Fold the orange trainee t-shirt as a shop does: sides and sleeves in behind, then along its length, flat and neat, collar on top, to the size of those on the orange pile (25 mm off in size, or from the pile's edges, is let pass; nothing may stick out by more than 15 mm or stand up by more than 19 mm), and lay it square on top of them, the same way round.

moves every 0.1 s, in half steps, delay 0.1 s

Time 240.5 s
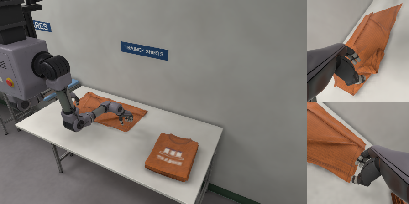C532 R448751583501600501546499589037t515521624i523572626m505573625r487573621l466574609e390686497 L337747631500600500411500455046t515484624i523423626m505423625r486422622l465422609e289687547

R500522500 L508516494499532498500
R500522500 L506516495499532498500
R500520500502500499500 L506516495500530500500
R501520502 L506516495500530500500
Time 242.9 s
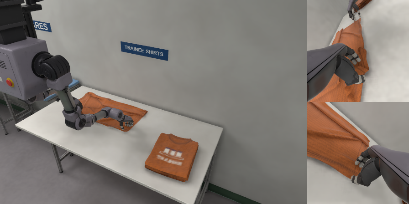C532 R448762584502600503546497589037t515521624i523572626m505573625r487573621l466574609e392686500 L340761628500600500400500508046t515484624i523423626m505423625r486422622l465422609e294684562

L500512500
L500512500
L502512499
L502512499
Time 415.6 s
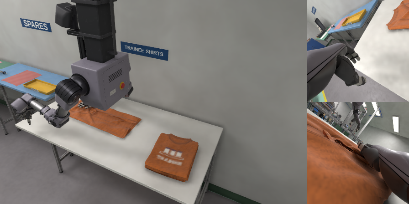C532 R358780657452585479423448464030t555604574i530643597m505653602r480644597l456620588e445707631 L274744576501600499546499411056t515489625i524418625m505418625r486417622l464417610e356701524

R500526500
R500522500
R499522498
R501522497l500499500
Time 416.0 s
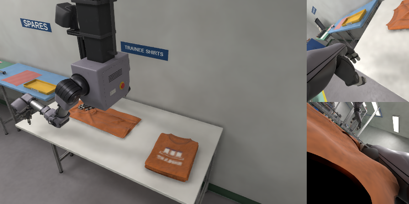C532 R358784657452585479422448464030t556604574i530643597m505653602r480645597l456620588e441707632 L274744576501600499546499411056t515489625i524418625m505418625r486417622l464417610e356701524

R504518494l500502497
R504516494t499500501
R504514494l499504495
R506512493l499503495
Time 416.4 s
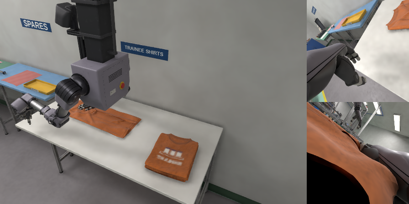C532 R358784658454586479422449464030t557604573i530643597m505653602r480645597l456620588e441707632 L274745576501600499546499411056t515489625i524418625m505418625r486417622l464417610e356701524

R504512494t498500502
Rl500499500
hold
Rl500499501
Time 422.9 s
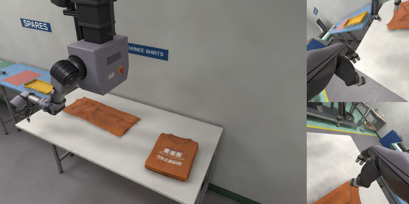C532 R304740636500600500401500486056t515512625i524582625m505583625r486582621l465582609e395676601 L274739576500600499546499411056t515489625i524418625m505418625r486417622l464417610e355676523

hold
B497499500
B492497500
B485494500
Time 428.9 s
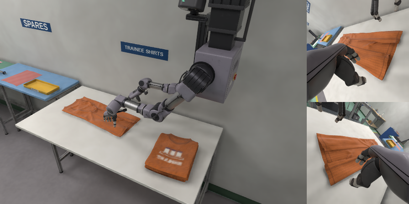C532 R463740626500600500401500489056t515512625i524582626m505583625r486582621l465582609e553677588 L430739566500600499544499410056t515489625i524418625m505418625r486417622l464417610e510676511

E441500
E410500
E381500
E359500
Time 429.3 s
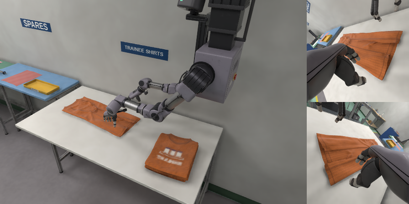C532 R463740626500600500401500489056t515512625i524582626m505583625r486582621l465582609e553677588 L430739566500600499544499410056t515489625i524418625m505418625r486417622l464417610e510676511

E346500
E340500
E345500
E358500
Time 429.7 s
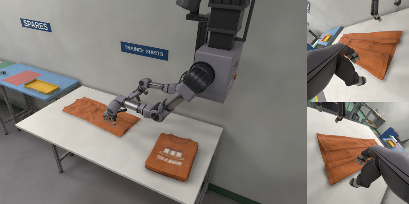C532 R463740626500600500401500489056t515512625i524582626m505583625r486582621l465582609e553677588 L430739566500600499544499410056t515489625i524418625m505418625r486417622l464417610e510676511

E379500
E407500
E441500
hold
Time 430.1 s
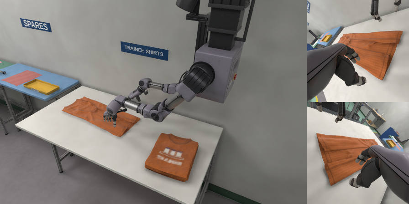C532 R463740626500600500401500489056t515512625i524582626m505583625r486582621l465582609e553677588 L430739566500600499544499410056t515489625i524418625m505418625r486417622l464417610e510676511

hold
hold
hold
hold
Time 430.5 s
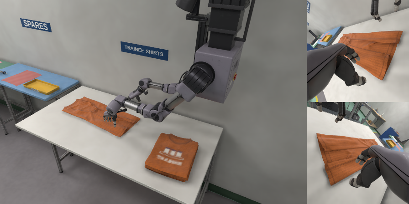C532 R463740626500600500401500489056t515512625i524582626m505583625r486582621l465582609e553677588 L430739566500600499544499410056t515489625i524418625m505418625r486417622l464417610e510676511

hold
R503506494501502502500 L507506501501500502500
R508510486501504502500 L515512503t501499500l500501500
R515518481501506502500m500499500 L522520502504500503500i500501500
R513522482502508504500m500499500 L521522505r500501500
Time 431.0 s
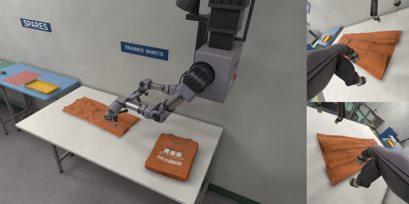C532 R464742623499600501400499491056t515512625i524582626m505582625r486582621l465582609e555679585 L432741567499600501544501410055t515488625i524418625m505418625r486417622l465418610e513678510

R511526478502508504500 L521526505502498504500
R514528479502506504500 L520530507503498505500
R511530483502506504500 L521534505
R510534485502504504500 L518536504502498504500
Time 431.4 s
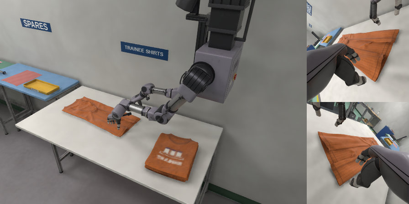C532 R467748619496600502400496497055t515512625i524582626m505582625r486582621l465582609e559682580 L437748568496600503544504411055t515488625i524419625m505418625r486418622l465418610e517680510

R507536487502504504500 L511536503
R506538490 L511536503
R504536491501502502500 L508536502501500502500
R502534495 L505536502501498502500
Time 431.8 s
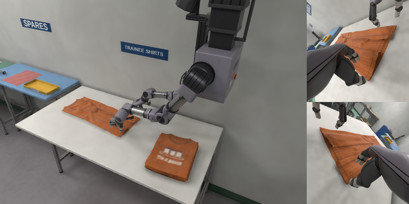C532 R468756617495600503400495499055t515512625i524582626m505582625r486582621l465582609e560682579 L439756569495600503545505411055t515488625i524419625m505418625r486418622l465418610e518680511

R503532496 L503532501
R502526499 L501526502
R500514500
L500504500
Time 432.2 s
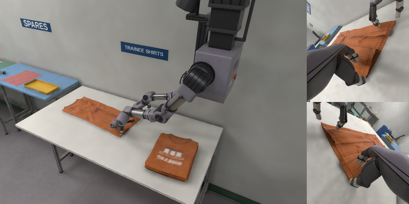C532 R468761616494600503400494499055t515512625i524582626m505582625r486582621l465582609e558681580 L440761569494600503546506411055t515488625i524419625m505418625r486418622l465418610e515679512

hold
hold
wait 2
R500504500 L500504500
R500512500 L500514500
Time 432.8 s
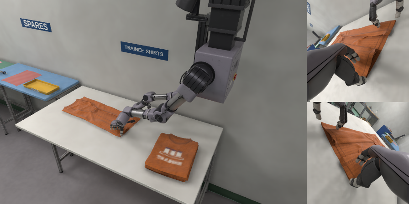C532 R468762616494600503400494499055t515512625i524582626m505582625r486582621l465582609e558681580 L440762569494600503546506411055t515488625i524419625m505418625r486418622l465418610e515678512

R500518500 L500518500
R498518501 L500518500
R499516503 L500518500
R501518502 L500518500
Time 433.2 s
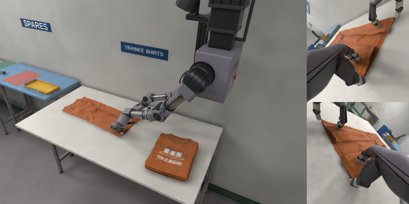C532 R468765616494600503400495499055t515512625i524582626m505582625r486582621l465582609e556680582 L440766569494600503546506411055t515488625i524419625m505418625r486418622l465418610e512676513

R500512500 L498514501
R502506499 L500512500
R502506499i500499500 L503512496t499499500
L504510495
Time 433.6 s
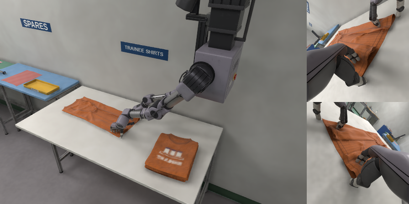C532 R468767617494600504400494499055t515511625i524582626m505581625r486582621l465582609e555679583 L439767569495600503546505411057t516490624i524419625m505418625r486418622l465418610e509674514

Rt500501500 L504506495t498497500
R504506498500500500500 L507504496t498496500
L505504497
Rt499502500 Lt498497500
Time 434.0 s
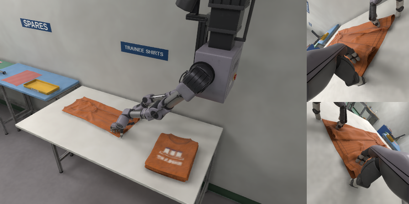C532 R468767617494600504400494499055t515511625i524581626m505581625r486582621l465582609e555679583 L439767569494600503546505411055t515488624i524418625m505418625r486418622l465418610e510675514

R504504498
hold
Rm500501500 L504506498
R504506500t500502499 Lt500498500
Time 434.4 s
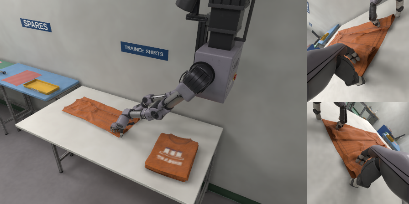C532 R468767616494600504400494499055t515512625i524581626m505581625r486582621l465582609e555679583 L439767569494600503546505411054t514488624i524418625m505418625r486418622l465418610e509674514

hold
Rm500501501
hold
Ri500500499
Rt500500501
Lt501499500
R504506498498500496500 L504506498499500498500
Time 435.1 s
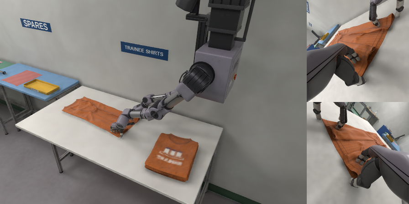C532 R468767617494600504400494499053t515513624i524581625m505581625r486582621l465582609e555679583 L439767569494600503546505411054t514488624i524418625m505418625r486418622l465418610e509674514

R504506498497500495500 L504506498498500496500
R502506499496500493500i500500501 L504504498497500495500
Rt500499500
L504506498t500501500
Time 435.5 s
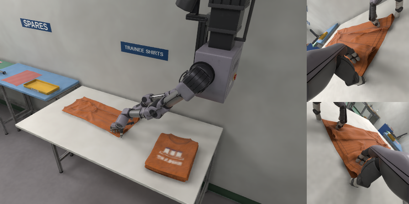C532 R467767617496600502400496499053t515513625i524581625m505581625r486582621l465582609e553678584 L439767569497600502546503411054t515487624i524419625m505418625r486418622l465418610e507673515

Rm500502501 L505508497499500498500t500501500
Rm500502501
L504506495
Rm500503501
Ri500501500
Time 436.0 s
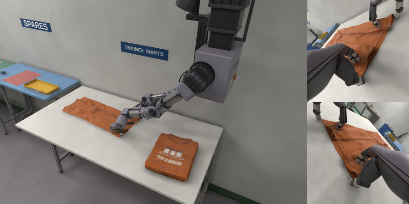C532 R467767617496600502400496499054t515512625i524581625m505581625r486582621l465582609e553678584 L439767569497600503546504411054t515488624i524419626m505418625r486418622l465418610e507672515

hold
Li500499501
Rm500503501
hold
Rt500502500i500499500m500500501r500498500l500498500 Lt500498500i500501500m500502500r500502500l500501500
Rt501505500i500497500m500499500r500495500l501495500 Lt500497500m500501500r500504500l501504500
R505506497t501514499i499493500m500497500r501493500l501494500 L505506497t500490499i500505499m500503499r501506500l501506500
Rt501521496i499489499m500494499l501495500 Lt500499500i500501500m500501500r500501500l500501500
Rt501520495i499488498m500492499r500495500l501495500 Lt500491499i500506500m500504500r500503500l500502500
Rt501511498m500493500r501494500l501494500 Lt501482497i499512499m500507500r500504500l501504500
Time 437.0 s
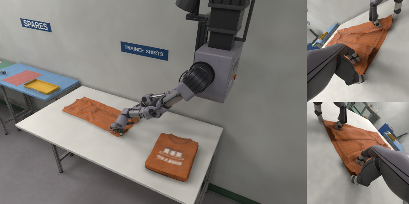C532 R467767617496600502400496499032t516529623i523574625m505577624r487576622l466576609e553678584 L439767570497600503546504411047t515482624i523420625m505420625r487423622l465422610e507672515

R505506497t500502500i500495499m500495500r501494500l501494500 L507508496t502473493i499517497m500509498
R505508497t499495502i500499501m500498501r500497500l500498500 Lt502478494i499516497m500509498r501506500l501506500
Rt499489502i500504501m500501501r500502500l499503500 Lt501492498i499509499m500506499r501507500l501507500
Rt499485502i501506501m500503501r500505500l499505500 Lt499504503i500503501m500504501r501507500l501507500
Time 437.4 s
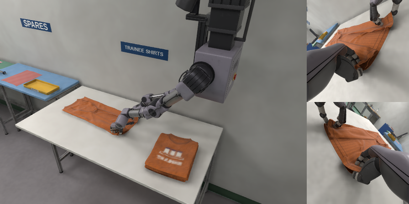C532 R467767617496600502400496499023t516532622i522568624m505572624r487570622l467571609e553677584 L439767570497600502546503411009t517457618i522435623m505430623r487429622l467428610e506672515

Rt499488502i501507501m500504501 L505506497t499509504i500500501r501506500l501506500
Ri501506501r500503500 Lt499508503r500505500l501505500
Rt500499501i500503501m500501502r500499500l500499500 L507508496t499506502i500499501
R504506495t500502500m500502502 Lt499506501i500497501m500499500r500499500l500499500
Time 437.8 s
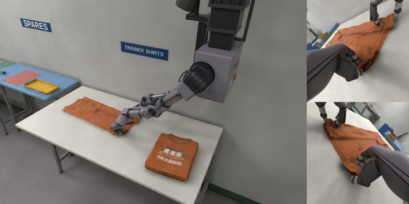C532 R467767617496600502400496499039t515519624i523573625m505574624r487575622l466575609e553678584 L439767570497600502546503411015t516465622i522437624m505433624r488436622l468436610e506671515

Rt501507499i500499500m500501501r500495500l501495500 Lt499510502i501493502m500496501r499494500l499494500
Rt501512498i500496499m500499500r500495500l501495500 Lt500512502i501491502m500494501r499490500l498492500
Rt501509498 Lt500511502i501490502l498492500
Rt500504500i500498500r500497500 Lt500509501i501490501
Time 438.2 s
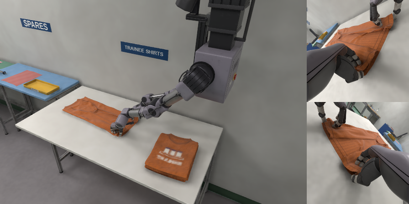C532 R467767616496600502400496499029t516528623i523571625m505572624r487570622l467570609e553678584 L439767570497600502546503411028t515474624i522434625m505429625r487429622l467430610e506671515

Rt500499501r500498500l500498500 L509508495t500508500i501491501
Rt499497501 Lt500507500i501492501
Rm500500501r500499500l500498500 L509506495t500504500i500495501m500502500r500502500l500502500
Rt500497500l500499500 L510506497t500496500i500499500m500501500r500503500
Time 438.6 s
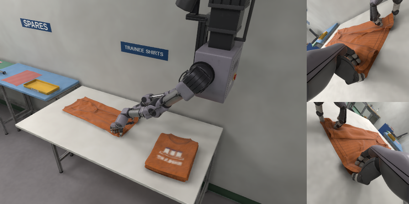C532 R467767616496600502400496499028t515528624i523570625m505572624r487568622l467568609e553677584 L439767570497600502546503411037t515480624i523428625m505427625r487427622l466426610e507672515

Rt500497501i500500501r500502500l500502500 Lt500487498i500505499m500503499r501506500l501505500
R507508496t500496501i500501501m500499501r500504500l499504500 Lt501478495i499510498m500504498l501505500
Rt500499501i500500501m500500501r500501500l500502500 Lt502474492i499514497m500506498
Rt500501500i500499500m500501501l500499500 L505508497t502479493i499512498m500506499r500502500l501503500
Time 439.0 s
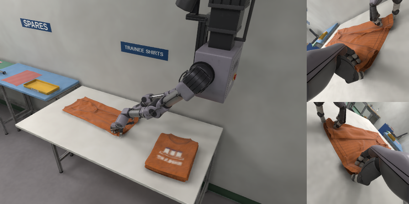C532 R467767616496600502400496499032t515524625i523570625m505571625r487570622l467570609e553678584 L439767570497600502546503411017t516465621i522433624m505431624r487432622l467431610e507672515

R507508496t501510498i500495499m500499500r500495500l501495500 L505506497t501491498i499507499r500503500l501503500
Rt501516496i499492498m500496499 L505506497t500503502i500502500r500504500l501504500
Rt501513497m500497500 Lt499506503i500501501m500501501r500505500l501504500
Rt500505499i500496499r500498500l500498500 Lt499508503i500500501l501504500
